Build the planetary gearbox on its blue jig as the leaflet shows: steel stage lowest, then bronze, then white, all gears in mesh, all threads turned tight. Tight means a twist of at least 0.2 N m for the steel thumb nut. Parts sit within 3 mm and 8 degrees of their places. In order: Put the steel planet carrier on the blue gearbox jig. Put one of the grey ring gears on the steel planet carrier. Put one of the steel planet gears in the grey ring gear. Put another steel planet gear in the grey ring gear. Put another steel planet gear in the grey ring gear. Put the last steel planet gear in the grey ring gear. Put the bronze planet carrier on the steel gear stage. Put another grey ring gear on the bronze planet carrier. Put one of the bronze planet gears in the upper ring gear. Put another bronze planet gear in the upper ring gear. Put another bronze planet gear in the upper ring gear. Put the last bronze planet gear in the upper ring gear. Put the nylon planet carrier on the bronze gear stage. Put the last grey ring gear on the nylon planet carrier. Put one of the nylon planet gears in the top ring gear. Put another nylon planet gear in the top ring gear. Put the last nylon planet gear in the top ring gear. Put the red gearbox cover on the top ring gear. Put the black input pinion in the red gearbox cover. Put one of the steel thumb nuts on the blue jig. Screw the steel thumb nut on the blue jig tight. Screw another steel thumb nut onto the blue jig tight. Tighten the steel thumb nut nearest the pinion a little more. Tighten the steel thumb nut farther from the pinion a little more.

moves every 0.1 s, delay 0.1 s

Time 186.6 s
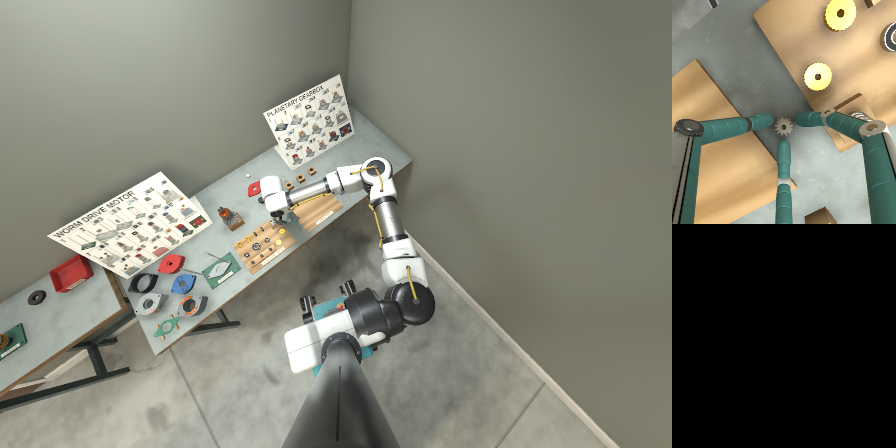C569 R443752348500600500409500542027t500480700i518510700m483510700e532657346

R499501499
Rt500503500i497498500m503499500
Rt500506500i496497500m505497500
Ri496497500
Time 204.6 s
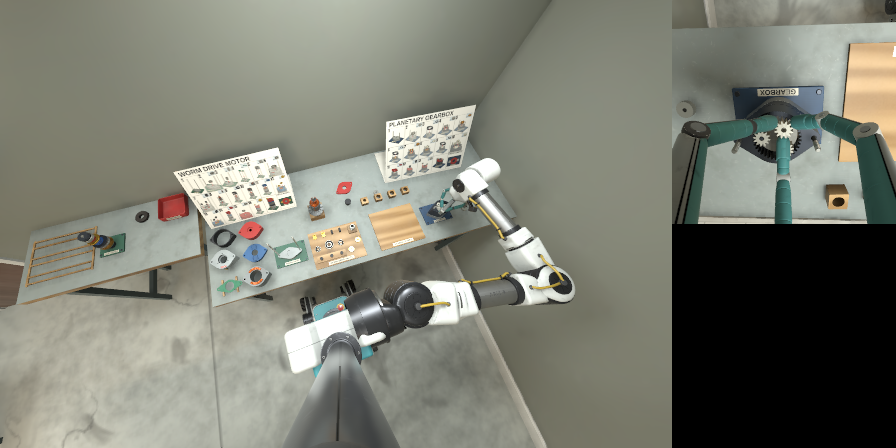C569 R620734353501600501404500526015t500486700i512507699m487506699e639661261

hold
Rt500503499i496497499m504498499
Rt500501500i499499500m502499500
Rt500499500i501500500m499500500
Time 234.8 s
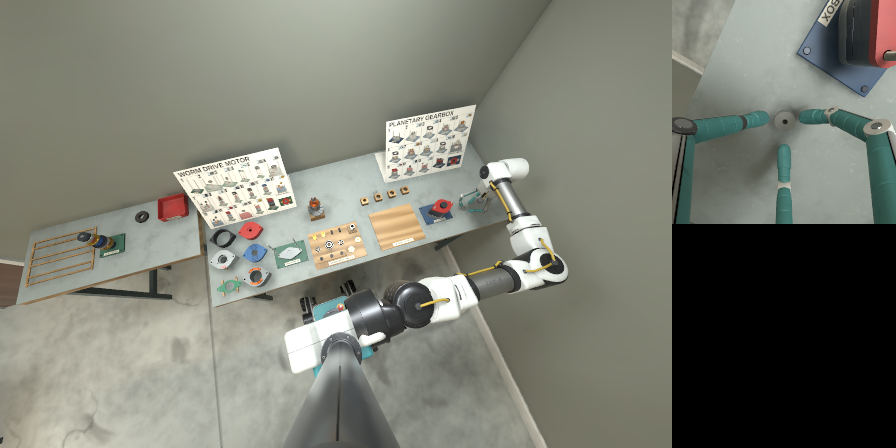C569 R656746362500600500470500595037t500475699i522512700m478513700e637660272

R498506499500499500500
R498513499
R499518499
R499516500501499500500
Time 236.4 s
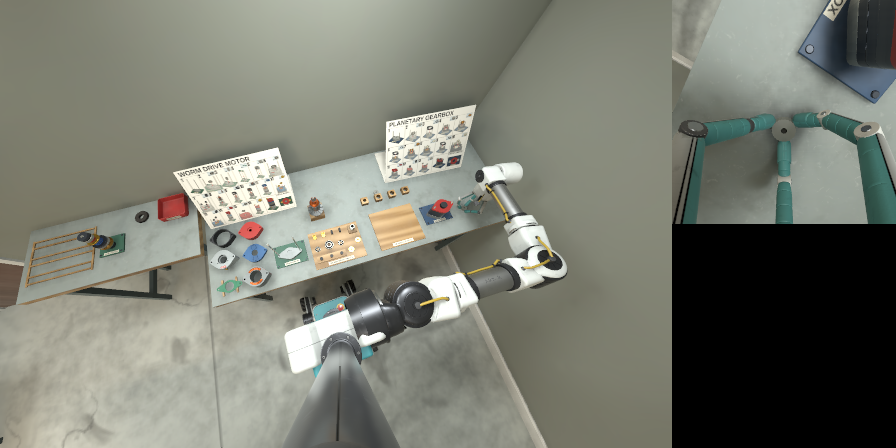C569 R655752363500600500469500595022t500483700i515508701m484509700e637660273

hold
Ri491495497
hold
hold
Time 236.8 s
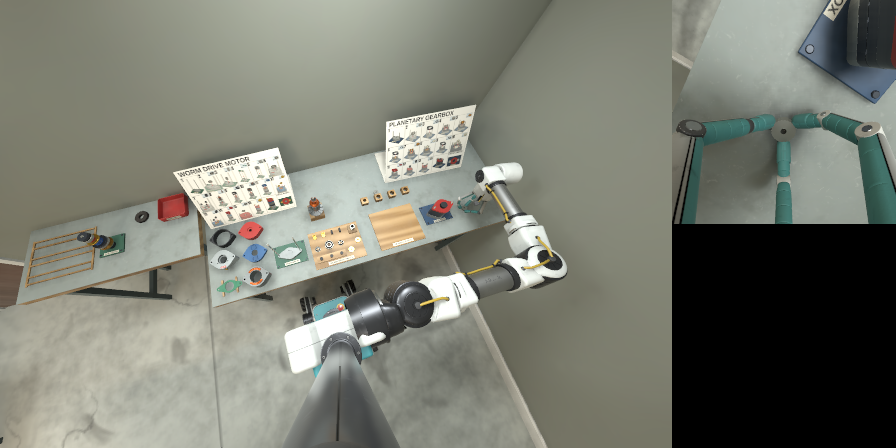C569 R655752363500600500469500595021t500483699i514508700m485509699e637660273

R499492498t500510497i487492495m513493495
R499484498t500511497i486492495m514492495
R497472498500499500500
R493462498500498500500i485492494e500502497
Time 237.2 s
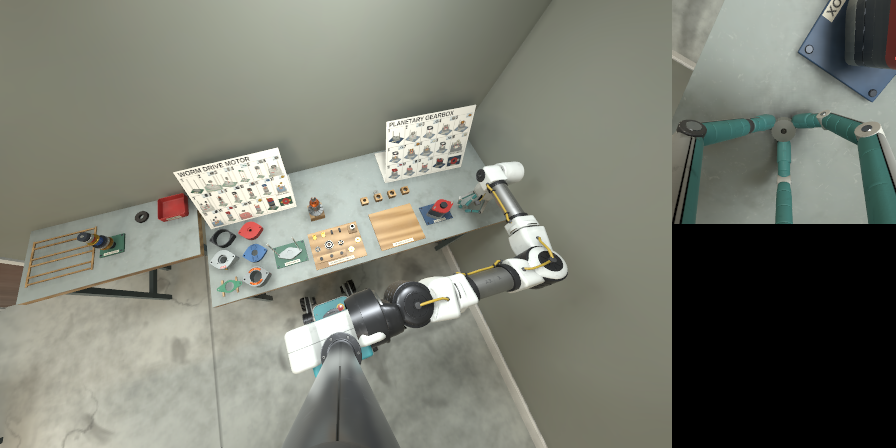C569 R655750362500600500469500595020t500484699i514508700m485509699e637660272

R488457498e500504496
R484456497501498500500
R480460496500498500500
R475465495500498500500
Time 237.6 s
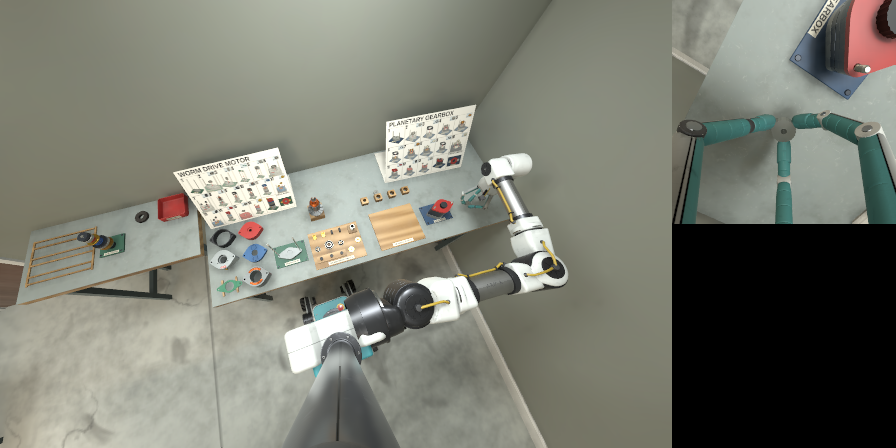C569 R652738362500600501467499594020t500484699i514508699m485509699e637661270

R466470495500498500500
R460474495500498500500
R456478494501498500500
R457483494500498500500
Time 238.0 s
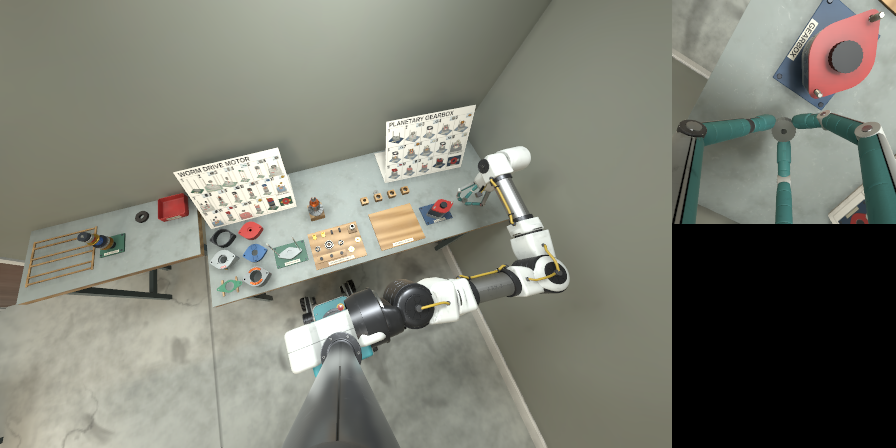C569 R642728361500600501465499594020t500484699i514508699m485509699e638661268

R465491494
R475498496
R486501497
hold
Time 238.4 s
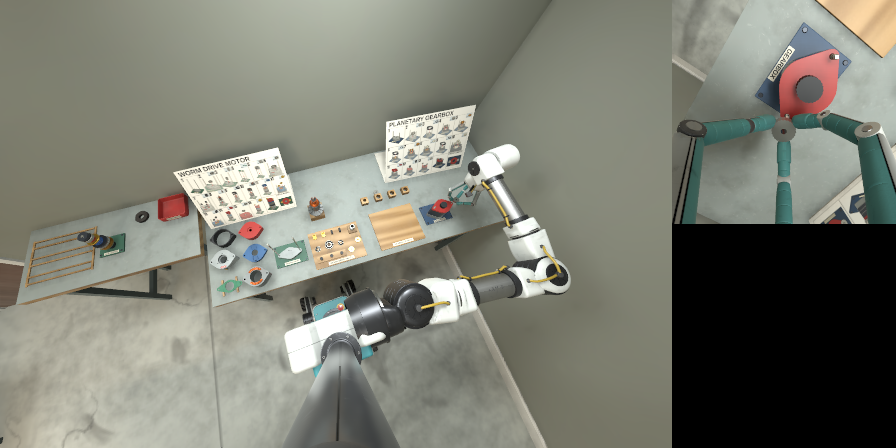C569 R631726360501600501463499593020t500484699i514508699m485509699e638661267

hold
hold
hold
R500501499500500501500
R500503499500501501500
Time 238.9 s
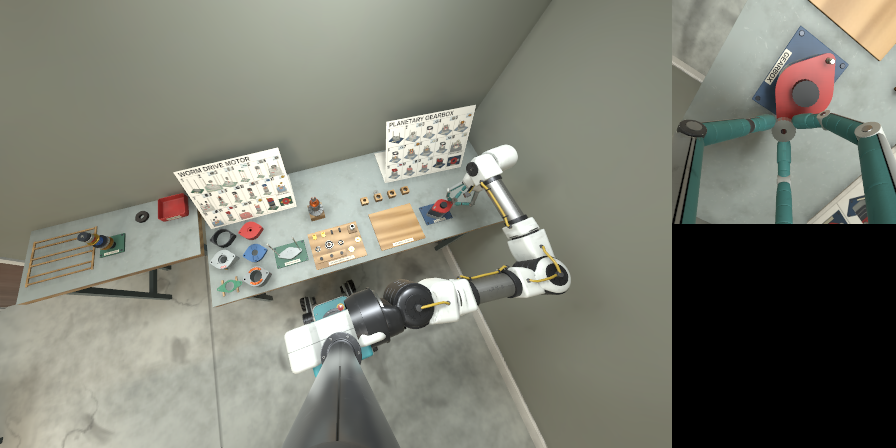C569 R631726360500600501463499593020t500484699i514508699m485509699e638661267

R500505498
R499506498
R499507498
R499507499
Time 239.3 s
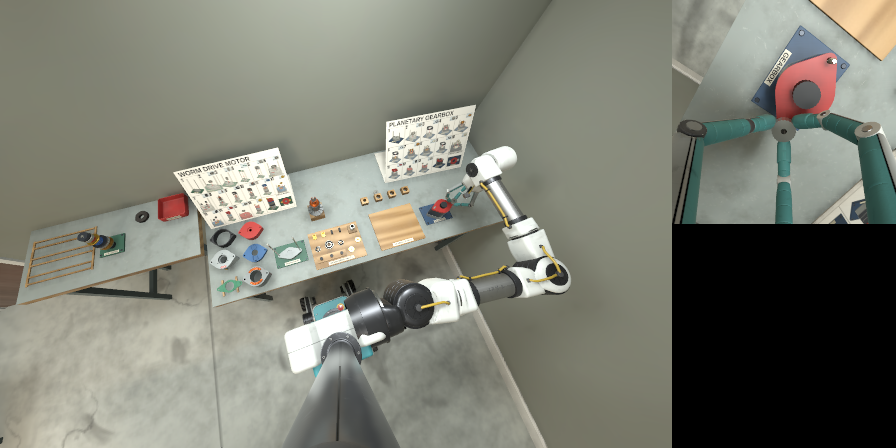C569 R631729360499600501464499593020t500484699i514508699m485509699e638661267

R499505499
hold
R499500499
Ri486491495m514491495
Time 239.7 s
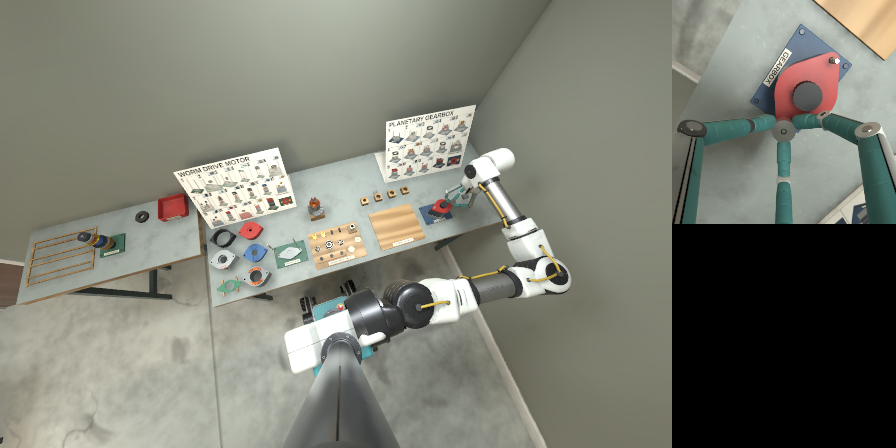C569 R631730360499600501464499593020t500484699i514508699m485509699e638661267

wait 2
R499499499500506500500t500514495i481488492m520488492e499503502
R500498499499514500500t500515495i480488491m521488491
R500498499499530500500i479488491m521487491
R499498499499546500500t500515495
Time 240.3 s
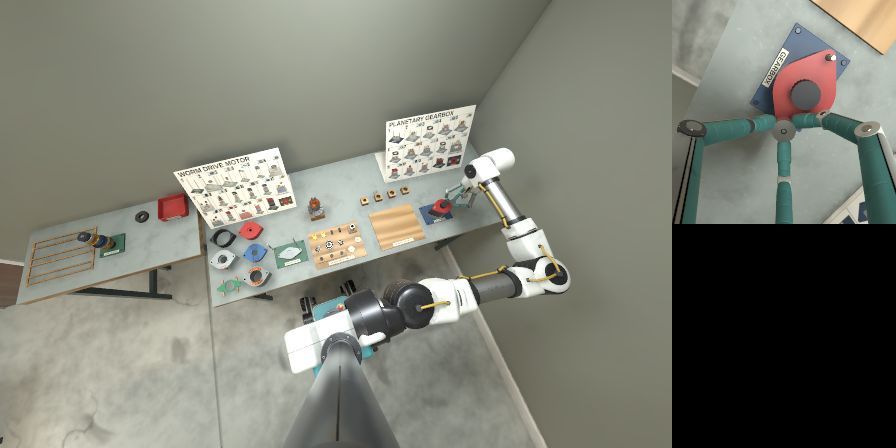C569 R631730360499600500472499596019t500484699i514507699m486509699e638661267

R499498499500558500500e499501502
R499498498500564500500
R499498498500566500500
R499498498500567500500
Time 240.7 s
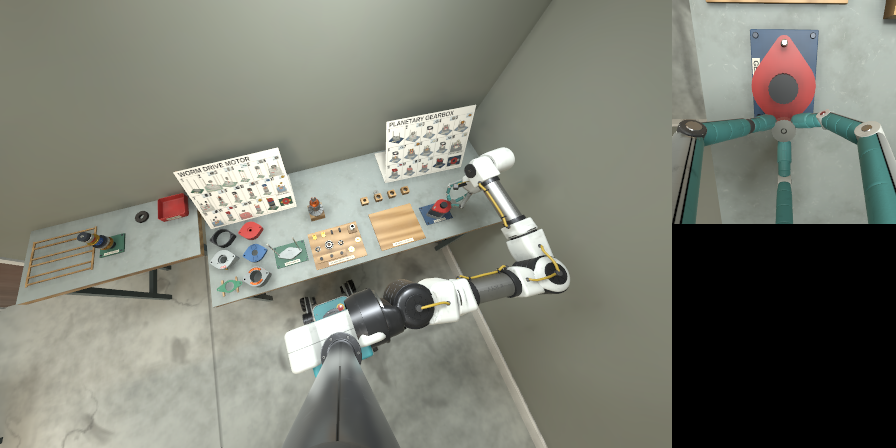C569 R631730360499600500523500597019t500484699i514507699m486509699e638661268

R499498498500567500500e499501502
R499498498500567500500
R499498498500567500500
R499498498500567500500
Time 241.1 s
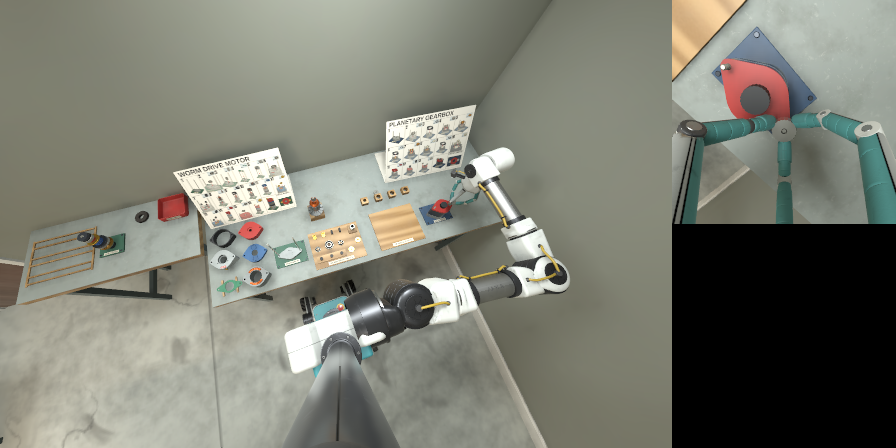C569 R631730360500600500587500549019t500484699i514507699m486509699e638661267

R499498498500567500500i478490491m519485491e499501502
R499498498500567500500
R499498498500567500500
R499498498500564500500e499502502
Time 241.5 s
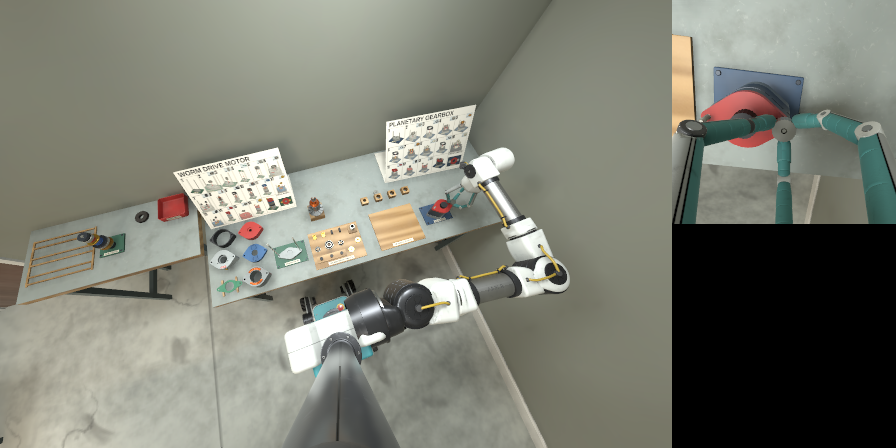C569 R631730360500600500598500479019t500484699i514508699m486508699e638661267

R499498498500547500500
R499498498500527500500
hold
hold
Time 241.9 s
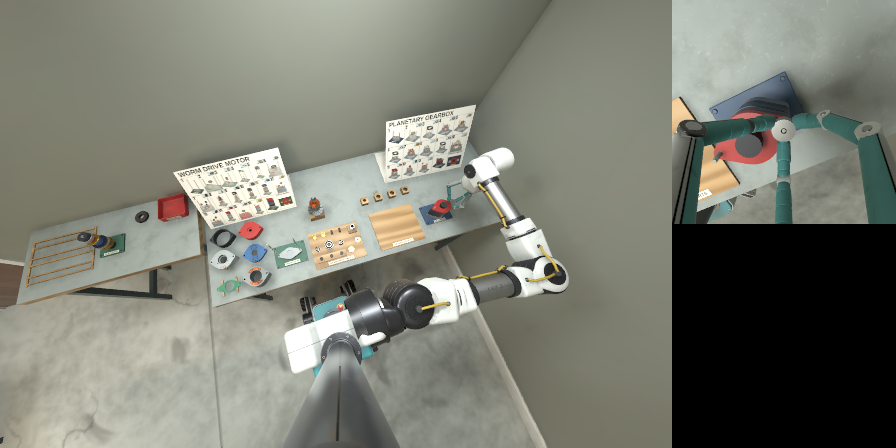C569 R631731360500600500576500435019t500484699i514508699m486508699e638662267

hold
hold
R499497498500477500500t500508497i488494496m510493496
R499496498500454500500t500501500i500500501m500500501
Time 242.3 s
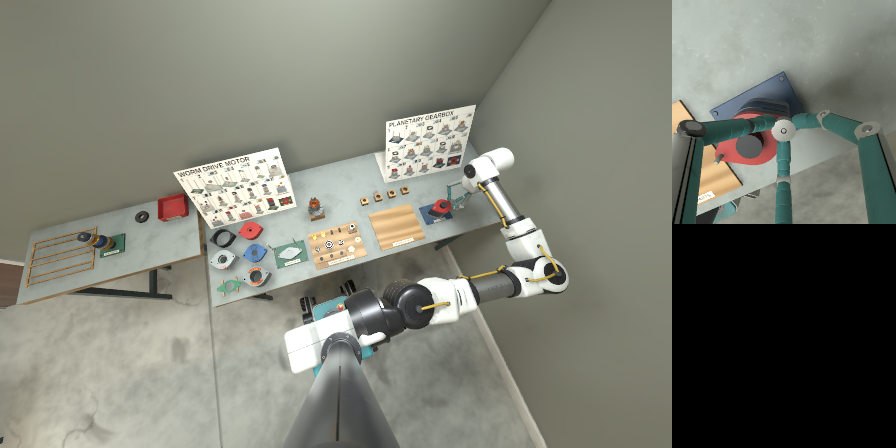C569 R631731360500600500575500434019t500484699i514508699m486508699e638662267

R499495498500435500500t500499500i501500500m499501500
R498495498500428500500t500499500i502500500m499501500e499500502
R499495499500426500500t500498499i501500499m499501499e500500502
R499496499500425500500t500499500e499502503
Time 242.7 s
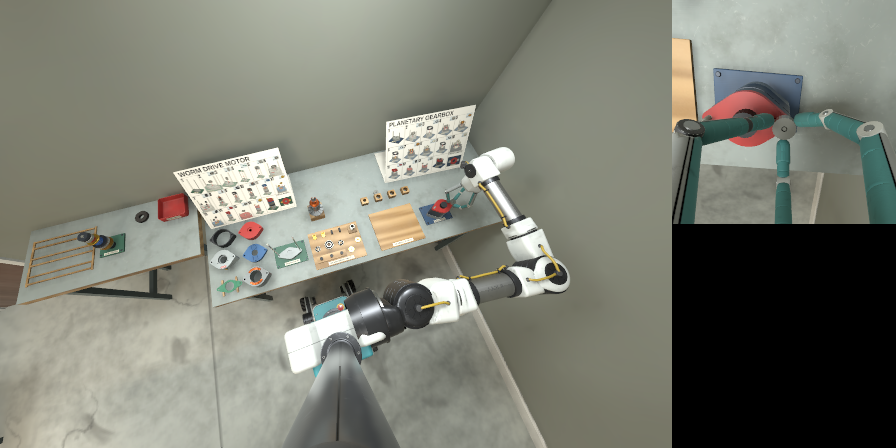C569 R631730360500600500600500494024t500481699i517510700m484508699e638661267

R499497500500425500500i500500499e500499501
R499497499500425500500
R499498499500425500500e499499502
R499499499500425500500i501501500m499501500
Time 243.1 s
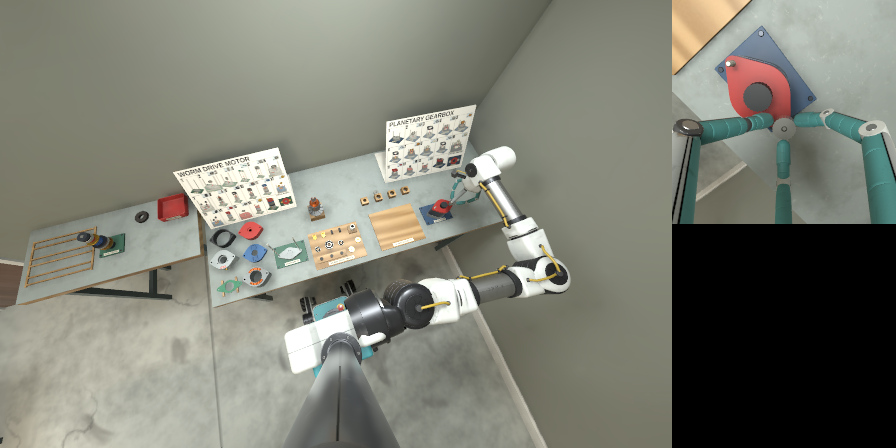C569 R631729360500600500573500569026t500480699i517510699m483509699e638661267

R499499499500425500500t500499500i501501500
R500499498500425500500e499500501
R500498498500425500500m500501501
R500498499501425500500
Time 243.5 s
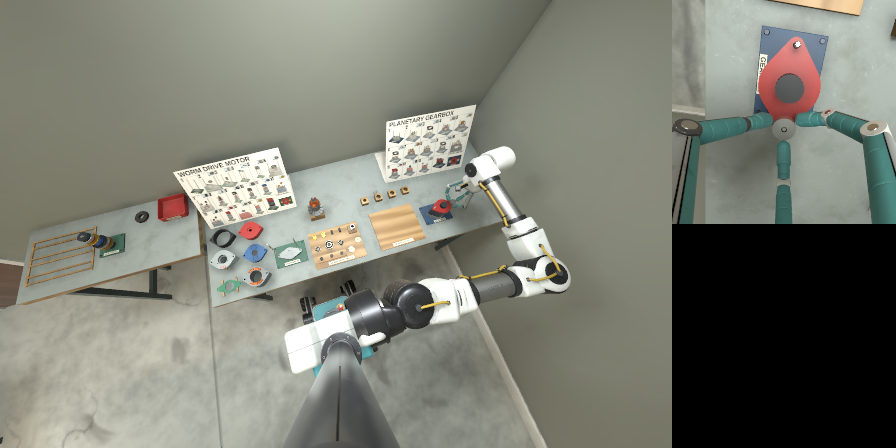C569 R631729360500600500499500600028t500480699i518510699m482510699e638661268

R499499499500425500500e499500502
R499499499500425500500
R499498499500425500500
R499498498500425500500e499501501
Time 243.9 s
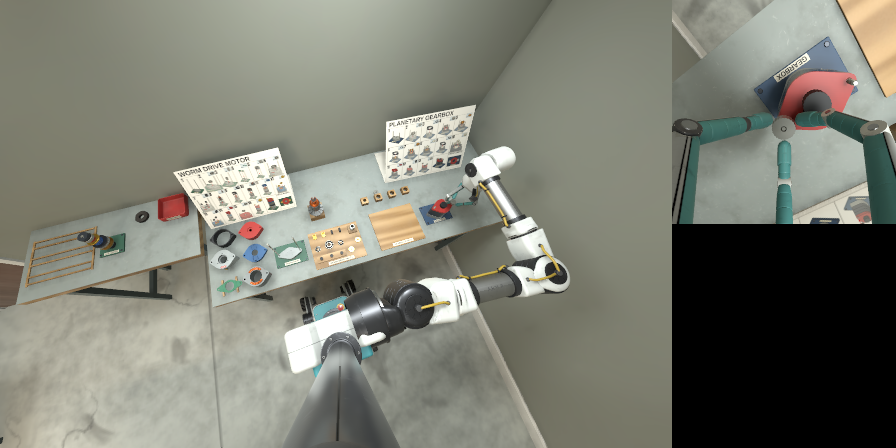C569 R631729360500600500426500568028t500479699i518510699m482511700e638661268

R499498498501425500500
R499498498501425500500
R499499499501425500500
R499500499500425499500e499499502
